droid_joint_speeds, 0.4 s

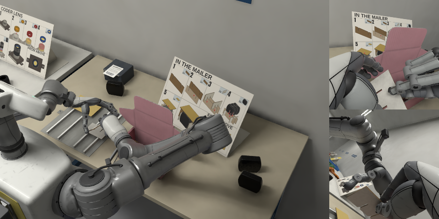R joints 83 41 -118 117 -66 -54 135, 479 98 205, 46 67 -58, 13 60 79, 0, tips 17 44 134, 18 58 136, 7 48 69, -11 46 61. L joints 17 52 -27 139 57 -56 63, 490 116 189, -19 -68 -71, -96 26 0, 104, tips 8 21 127, 25 -119 131, 7 -120 132, -11 -120 127. Torso joints 799. Base. Camera -267 -675 1257, 61 40 -68, 53 -85 -1

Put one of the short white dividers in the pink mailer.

[0.00, 0.00, 0.00, 0.00, 0.00, 0.00, 0.00, 1.00, 0.000, 0.000, 0.000, 0.000, 0.000, 0.000, 0.000, 0.000, 0.000, 0.000, 0.000, 0.000, 0.01, 0.05, 0.04, 0.00, 0.07, 0.01, -0.01, 0.00, 0.001, -0.006, 0.003, 0.000, 0.000, 0.000, 0.000, 0.000, 0.000, 0.000, 0.000, 0.000, 0.000, 0.000, 0.000, 0.000]
